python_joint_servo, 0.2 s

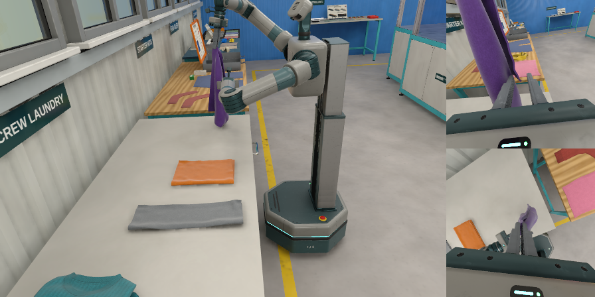R joints 131 36 -97 102 116 -92 100, 560 -160 1312, 21 5 -98, -55 -82 -16, 5. L joints 76 32 -90 121 67 -18 10, 497 -143 1070, 6 -95 -31, -100 -7 1, 33. Torso joints 739. Base. Camera 394 1830 1632, 7 -89 -46, -100 -5 -6
right.servo_j([2.290, 0.629, -1.701, 1.784, 2.025, -1.605, 1.752])
right.gripper.move(0.005)
left.servo_j([1.334, 0.556, -1.577, 2.111, 1.170, -0.313, 0.170])
left.gripper.move(0.033)
torso.move(0.739)
base.move(0.000, 0.000, 0.000)

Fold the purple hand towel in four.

right.servo_j([2.290, 0.629, -1.701, 1.785, 2.025, -1.605, 1.751])
right.gripper.move(0.000)
left.servo_j([1.171, 0.540, -1.400, 2.182, 0.888, -0.512, 0.386])
